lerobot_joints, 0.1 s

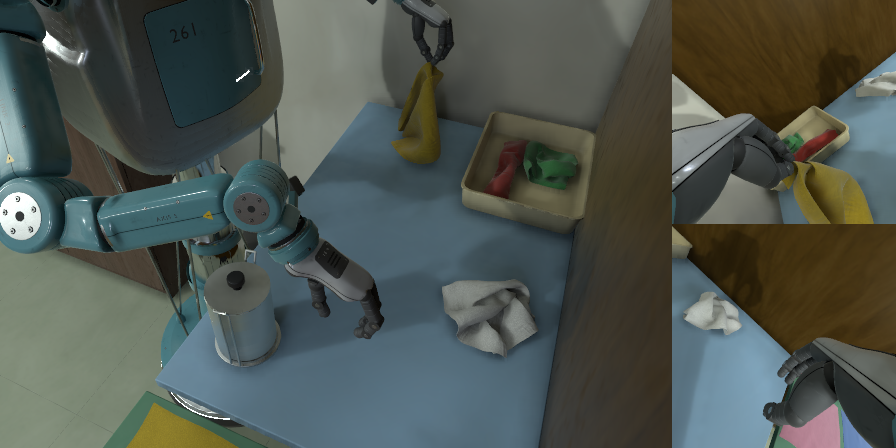R joints 36 26 -39 95 26 -71 24, 531 -161 992, 0 -1 -100, 97 25 0, 41, tips 15 19 124, 21 75 125, 4 75 125. L joints -50 35 48 133 52 -51 14, 276 467 1049, 19 -7 -98, -96 -24 -17, 0, tips 13 -44 122, 21 -54 124, 4 -55 124. Torso joints 457. Base. Camera 791 -495 1582, -45 55 -70, 77 63 0
{"right_j1.pos": 35.6, "right_j2.pos": 25.9, "right_j3.pos": -39.0, "right_j4.pos": 94.7, "right_j5.pos": 25.6, "right_j6.pos": -71.1, "right_j7.pos": 24.1, "right_grip.pos": 43, "right_thumb_x.pos": 15.0, "right_thumb_y.pos": 18.8, "right_thumb_z.pos": 124.2, "right_index_x.pos": 21.0, "right_index_y.pos": 74.8, "right_index_z.pos": 125.3, "right_middle_x.pos": 3.8, "right_middle_y.pos": 75.0, "right_middle_z.pos": 125.2, "left_j1.pos": -50.3, "left_j2.pos": 35.1, "left_j3.pos": 47.5, "left_j4.pos": 132.8, "left_j5.pos": 52.0, "left_j6.pos": -50.9, "left_j7.pos": 14.2, "left_grip.pos": 0, "left_thumb_x.pos": 12.7, "left_thumb_y.pos": -44.4, "left_thumb_z.pos": 121.6, "left_index_x.pos": 20.8, "left_index_y.pos": -54.1, "left_index_z.pos": 124.3, "left_middle_x.pos": 4.4, "left_middle_y.pos": -54.8, "left_middle_z.pos": 124.4, "t1.pos": 456.6, "forward.pos": 0.0, "left.pos": 0.0, "turn_left.pos": 0.0}

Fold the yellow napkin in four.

{"right_j1.pos": 35.6, "right_j2.pos": 25.9, "right_j3.pos": -39.0, "right_j4.pos": 94.7, "right_j5.pos": 25.6, "right_j6.pos": -71.1, "right_j7.pos": 24.1, "right_grip.pos": 43, "right_thumb_x.pos": 14.7, "right_thumb_y.pos": 19.3, "right_thumb_z.pos": 124.2, "right_index_x.pos": 20.9, "right_index_y.pos": 74.2, "right_index_z.pos": 125.2, "right_middle_x.pos": 3.9, "right_middle_y.pos": 74.3, "right_middle_z.pos": 125.1, "left_j1.pos": -47.5, "left_j2.pos": 38.9, "left_j3.pos": 46.3, "left_j4.pos": 135.2, "left_j5.pos": 54.8, "left_j6.pos": -53.0, "left_j7.pos": 16.9, "left_grip.pos": 0, "left_thumb_x.pos": 18.3, "left_thumb_y.pos": -63.6, "left_thumb_z.pos": 112.7, "left_index_x.pos": 20.3, "left_index_y.pos": -39.8, "left_index_z.pos": 117.8, "left_middle_x.pos": 4.8, "left_middle_y.pos": -47.0, "left_middle_z.pos": 120.5, "t1.pos": 456.6, "forward.pos": 0.0, "left.pos": 0.0, "turn_left.pos": 0.0}
